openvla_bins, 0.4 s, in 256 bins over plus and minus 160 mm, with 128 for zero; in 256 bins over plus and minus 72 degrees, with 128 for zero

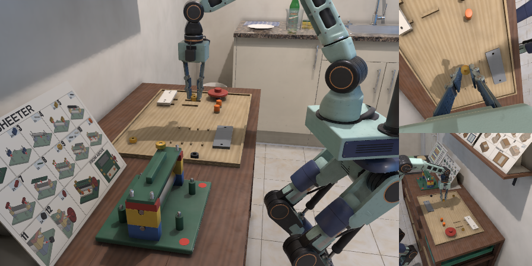R -19 -144 1237, 0 90 44, 96 11 -24, 24. Base. Camera 548, -1 -90 -44

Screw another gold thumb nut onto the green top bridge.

121 150 57 128 86 108 22 128 128 128
